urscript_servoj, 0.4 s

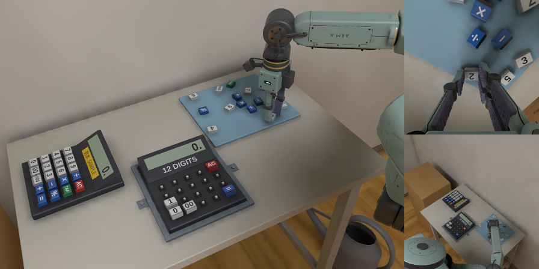R joints 57 109 -86 111 -71 87 18, 681 0 852, 0 0 -100, 58 -82 0, 24. Torso joints 569. Base. Camera -9 459 1510, 70 -26 -67, -38 -92 -4
servoj([1.0031, 1.8974, -1.5015, 1.9289, -1.2426, 1.5206, 0.3154])
rq_move(203)
set_torso([0.569])
set_base([0.000, 0.000, 0.0000])

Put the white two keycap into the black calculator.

servoj([0.9786, 1.9321, -1.4201, 1.9350, -1.1909, 1.5781, 0.2013])
rq_move(215)
set_base([0.000, 0.000, 0.0005])
